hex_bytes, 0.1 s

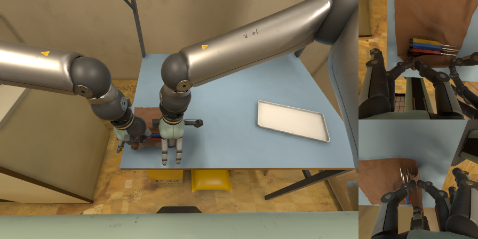R -35 522 271, -11 99 1, 13 2 -99, 0, tips 0 -13 145, 23 77 145, 0 4 146, -23 78 146. L -133 514 269, 11 99 12, 98 -13 13, 0, tips 0 0 143, 23 -84 143, 0 -16 145, -23 -86 142. Base. Camera 576, 0 82 57, 100 0 0

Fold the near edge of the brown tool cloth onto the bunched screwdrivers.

8007DE7FD800800800FF8800800800800800800800800800800800800831806803800800800FFF800800800800800800800800800800800800800800800
